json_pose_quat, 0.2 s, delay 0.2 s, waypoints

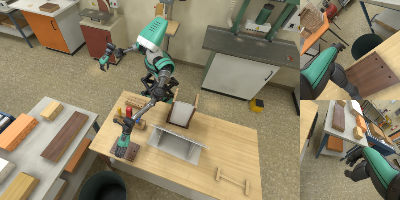R 537 -82 225, 4 0 -100, 95 31 3, 16, tips 15 31 125, 24 62 126, 6 62 125, -10 40 66, -21 39 59. L 652 639 121, 0 -1 -100, -76 -65 1, 96, tips 15 37 106, 22 -129 107, 4 -130 108, -13 -131 105, -31 -125 83. Base. Camera 683 1072 1209, -29 -53 -80, -89 45 3
{"right": {"position": [0.537, -0.082, 0.225], "rotation": [0.015, 0.586, 0.810, 0.010], "gripper": 0.016, "thumb": [0.015, 0.031, 0.125], "index": [0.024, 0.062, 0.126], "middle": [0.006, 0.062, 0.125], "ring": [-0.010, 0.040, 0.066], "little": [-0.021, 0.039, 0.059]}, "left": {"position": [0.652, 0.639, 0.121], "rotation": [0.007, 0.909, -0.417, 0.002], "gripper": 0.096, "thumb": [0.015, 0.037, 0.106], "index": [0.022, -0.129, 0.107], "middle": [0.004, -0.130, 0.108], "ring": [-0.013, -0.131, 0.105], "little": [-0.031, -0.125, 0.083]}, "base": [0.000, 0.000, 0.000]}

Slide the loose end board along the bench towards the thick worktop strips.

{"right": {"position": [0.538, -0.083, 0.225], "rotation": [0.015, 0.585, 0.811, 0.010], "thumb": [0.015, 0.031, 0.124], "little": [-0.021, 0.039, 0.060]}, "left": {"position": [0.651, 0.644, 0.062], "rotation": [0.006, 0.912, -0.410, 0.004], "thumb": [0.014, 0.036, 0.106], "index": [0.021, -0.129, 0.108], "little": [-0.031, -0.126, 0.083]}}
